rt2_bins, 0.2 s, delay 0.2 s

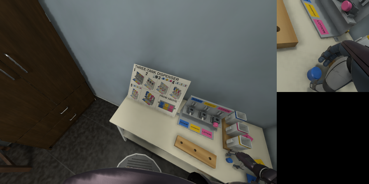R 225 -529 33, 0 1 -100, 98 20 0, 39, tips 13 14 105, 20 65 105, 5 65 105, -8 34 55, -18 33 50. Base. Head 7 52. Camera 124 4 730, 61 7 -79, 12 -99 0

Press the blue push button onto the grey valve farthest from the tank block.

0 129 128 124 128 128 128 132 128 128 128 128 128 128 128 128 128 128 128 128 128 128 128 128 128 128 128 128
